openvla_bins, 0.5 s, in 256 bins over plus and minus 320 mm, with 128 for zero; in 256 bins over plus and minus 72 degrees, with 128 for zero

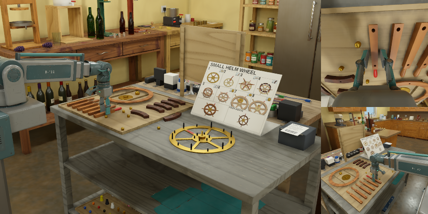R -291 19 1960, 0 94 33, -72 -23 66, 31. Camera 703, 0 -94 -33

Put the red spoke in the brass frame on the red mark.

128 128 128 128 129 128 22
